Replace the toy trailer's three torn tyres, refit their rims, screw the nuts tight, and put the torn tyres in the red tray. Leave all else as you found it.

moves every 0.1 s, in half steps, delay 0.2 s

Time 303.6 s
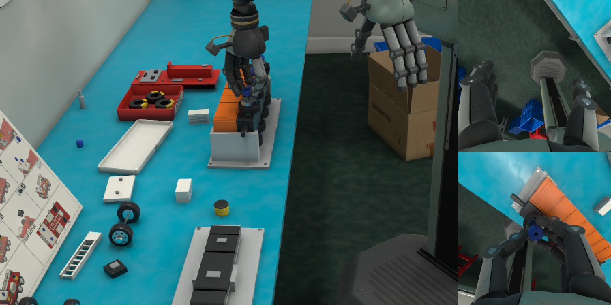C529 R500664608500600500441500581022t500482644i523511645m500521647r477511644e502558675 L561625539501600500451500587126t500576645i523426647m500426647r477426647e632542518

R502506504500506500500
R501504502500542500500
R500500500498582501500e490518503
R498500501497602499500
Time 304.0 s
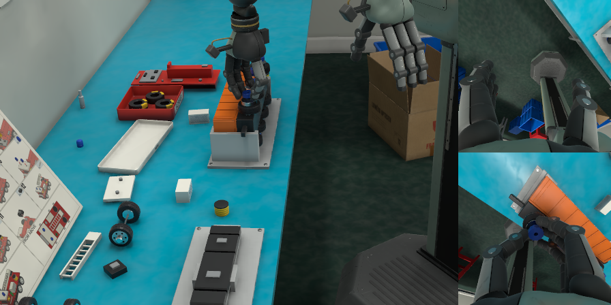C529 R500666608500600501452500588022t500482644i523511645m500521647r477511644e501560675 L561625539501600500451500587126t500576645i523426647m500426647r477426647e632542518

R499498503497604499500e491518504
R499498503500604500500
R499498503500604500500
R499498503500604500500
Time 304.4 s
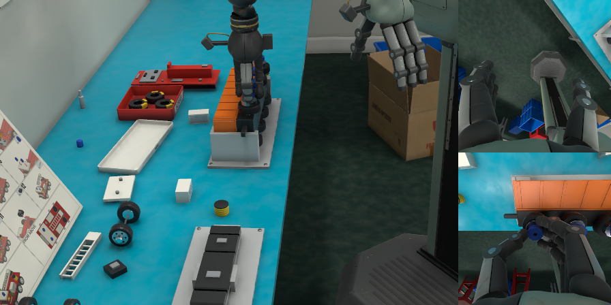C529 R500666608500600500526500596022t500481644i523511645m500520647r477511644e499563676 L561625539501600500451500587126t500576645i523426647m500426647r477426647e632542518

R499498503498604501500t500508498e493518503
R500498504497604499500
R500498504499604498500
R500500504500604500500e498502496
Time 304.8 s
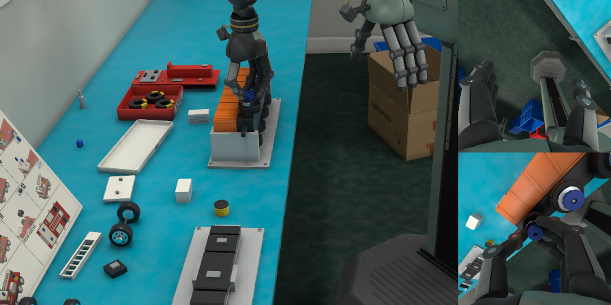C529 R500666608500600499587500550022t500480645i523511645m500520647r477511644e497568678 L561626539501600500451500587126t500576645i523426647m500426647r477426647e632542518

R500500504500604500500t500507498m500488497e505490496
R502498504500604500500t500506498i500501501m500489497r500501501
R502498504500604500500t500505499e497508499
R503500505500604500500m500490497r500501501e501494497
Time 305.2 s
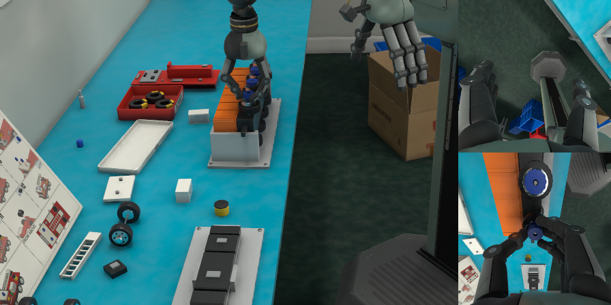C529 R500666608500600500596500474022t500480645i523511645m500520647r477511645e497569678 L561626539501600500451500587126t500576645i523426647m500426647r477426647e632542518

R503500505500604500500t500504498i500501500r500501500
R503500505500602500500t500503499i500502500m500491498r500502500e498504501
R504500503497602499500t500502499m500492498e504494498
R504500503497604499500t500503499
